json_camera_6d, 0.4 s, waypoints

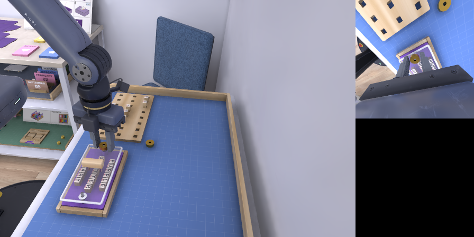R -192 68 652, -5 80 60, 95 22 -21, 30. Base. Camera 518, 5 -80 -60
{"arm": {"position": [-0.192, 0.068, 0.652], "rotation": [0.304, -0.558, 0.772, 0.951, 0.223, -0.213], "gripper": 0.030}, "base": [0.000, 0.000, 0.000]}

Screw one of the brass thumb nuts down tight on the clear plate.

{"arm": {"position": [-0.191, 0.068, 0.653], "rotation": [-0.578, -0.514, 0.634, 0.814, -0.312, 0.490], "gripper": 0.030}, "base": [0.000, 0.000, 0.001]}
